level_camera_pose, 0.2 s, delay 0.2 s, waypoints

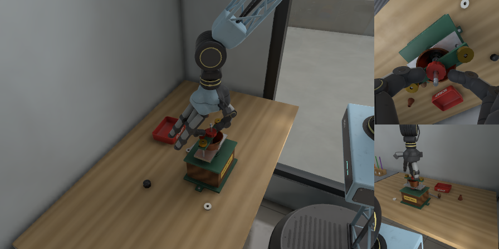R 42 579 667, 0 100 0, -92 0 -38, 37, tips 0 -31 158, 30 124 158, 0 29 161, -30 122 160. Camera 767, -4 63 77, 100 6 0
R510645417500600500408500462037t500500500i500500500m500500500r500500500

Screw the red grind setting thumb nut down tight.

R511645417500600500407500462026t500505500i500501499m500494500r500503497
